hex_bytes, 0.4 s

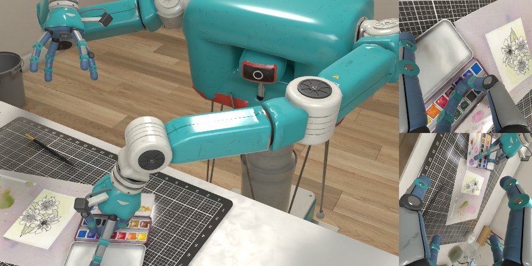R -284 457 853, 4 76 -65, -67 -46 -58, 124, tips 0 -69 124, 68 0 123, 0 68 123, -68 0 123. L -191 629 576, -49 87 -2, -87 -49 -7, 0, tips 0 6 122, 86 0 116, 0 -4 122, -86 0 116. Camera 662, -1 59 81, 100 1 0

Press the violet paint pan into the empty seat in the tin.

80080080080080080002A8008008008008008008008008008008008008097E6828800800800FFF800800800800800800800800800800800800
